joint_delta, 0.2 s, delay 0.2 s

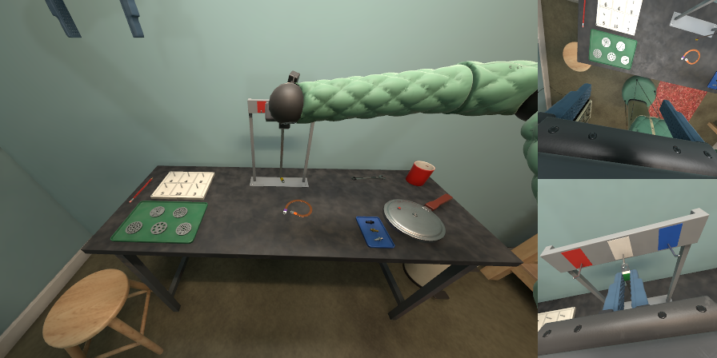R joints 109 35 -98 125 41 -85 -85, 761 -26 342, 89 0 -45, 0 -100 0, 11. L joints -6 136 34 110 140 -92 38, 559 316 569, 0 0 -100, 0 -100 0, 110. Torso joints 588. Camera 146 4 559, 78 2 -62, 3 -100 0

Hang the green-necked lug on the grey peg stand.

R495498497486494511494489
